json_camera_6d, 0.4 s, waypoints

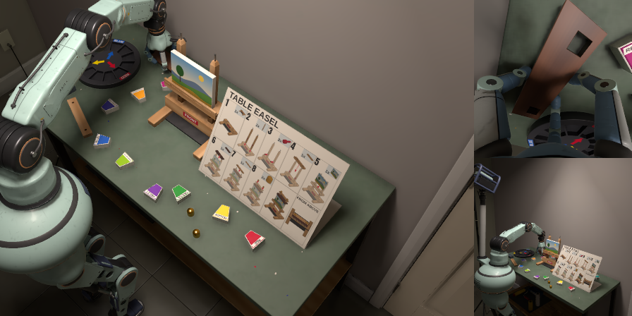R -275 -363 1842, 3 56 83, -68 62 -39, 58, tips 0 -46 146, 25 21 144, -25 21 145. Base. Camera 1304, 0 -58 -81
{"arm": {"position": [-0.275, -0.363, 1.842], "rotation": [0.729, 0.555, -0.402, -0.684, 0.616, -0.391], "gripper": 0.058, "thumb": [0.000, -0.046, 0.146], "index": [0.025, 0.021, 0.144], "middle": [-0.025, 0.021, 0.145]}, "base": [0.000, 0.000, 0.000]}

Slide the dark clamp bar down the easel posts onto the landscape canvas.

{"arm": {"position": [-0.275, -0.383, 1.804], "rotation": [0.643, 0.635, -0.429, -0.765, 0.552, -0.331], "gripper": 0.043, "thumb": [0.000, -0.025, 0.142], "index": [0.016, 0.008, 0.140], "middle": [-0.015, 0.008, 0.140]}, "base": [0.000, 0.000, 0.000]}
